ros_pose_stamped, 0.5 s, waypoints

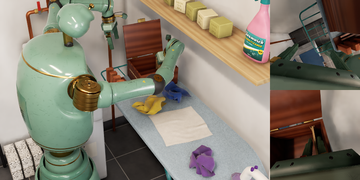R 610 125 958, 2 66 -75, 100 -4 0, 17. L 418 310 1031, 14 -10 -98, -57 -82 0, 110. Base. Camera -237 -1411 2016, 33 74 -58, 91 -42 -1
right_pose: {position: {x: 0.6098, y: 0.1248, z: 0.9577}, orientation: {x: -0.675, y: -0.647, z: -0.256, w: 0.248}}
right_gripper: {position: 0.0171}
left_pose: {position: {x: 0.4181, y: 0.3104, z: 1.0314}, orientation: {x: 0.950, y: -0.299, z: 0.085, w: 0.029}}
left_gripper: {position: 0.1100}
base: {forward: 0.0000, left: 0.0000, turn_left: 0.000}

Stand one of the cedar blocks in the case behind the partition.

right_pose: {position: {x: 0.6104, y: 0.1243, z: 1.0028}, orientation: {x: -0.675, y: -0.647, z: -0.256, w: 0.248}}
left_pose: {position: {x: 0.4182, y: 0.3104, z: 1.0313}, orientation: {x: 0.950, y: -0.299, z: 0.085, w: 0.029}}
base: {forward: 0.0002, left: -0.0001, turn_left: 0.000}
